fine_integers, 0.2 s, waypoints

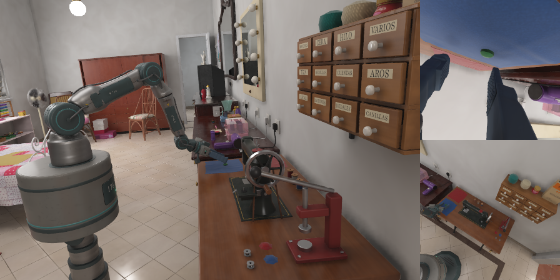R 658 377 805, 83 23 -50, -27 96 0, 63. Camera 563 -1090 1278, 2 97 -25, 100 -5 -8
65803,37677,80538,-2837,20801,1653,6269

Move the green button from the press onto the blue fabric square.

63541,36849,84493,-2834,20809,1648,6269
